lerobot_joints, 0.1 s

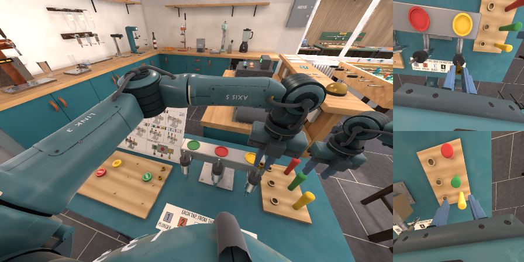R joints 111 63 -123 104 -84 74 -138, 441 -340 186, 0 0 -100, -10 -100 0, 46. L joints 98 -6 -87 84 -82 93 -103, 371 -124 278, -1 0 -100, -23 -97 0, 16. Torso joints 453. Base. Head 11 40. Camera 113 16 590, 75 15 -64, 19 -98 0
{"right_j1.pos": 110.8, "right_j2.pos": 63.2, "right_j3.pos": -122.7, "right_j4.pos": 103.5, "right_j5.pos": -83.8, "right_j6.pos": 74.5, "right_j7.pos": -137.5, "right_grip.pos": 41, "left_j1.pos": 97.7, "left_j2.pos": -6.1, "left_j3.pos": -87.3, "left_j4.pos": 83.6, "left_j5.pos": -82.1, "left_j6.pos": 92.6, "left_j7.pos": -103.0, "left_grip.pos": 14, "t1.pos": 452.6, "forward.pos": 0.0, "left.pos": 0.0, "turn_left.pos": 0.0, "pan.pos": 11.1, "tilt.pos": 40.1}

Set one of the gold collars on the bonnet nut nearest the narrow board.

{"right_j1.pos": 110.8, "right_j2.pos": 63.2, "right_j3.pos": -122.7, "right_j4.pos": 103.5, "right_j5.pos": -83.8, "right_j6.pos": 74.5, "right_j7.pos": -137.5, "right_grip.pos": 41, "left_j1.pos": 97.0, "left_j2.pos": -6.2, "left_j3.pos": -87.9, "left_j4.pos": 83.7, "left_j5.pos": -82.7, "left_j6.pos": 91.9, "left_j7.pos": -102.8, "left_grip.pos": 0, "t1.pos": 452.6, "forward.pos": -0.2, "left.pos": 0.2, "turn_left.pos": 0.0, "pan.pos": 11.0, "tilt.pos": 40.1}
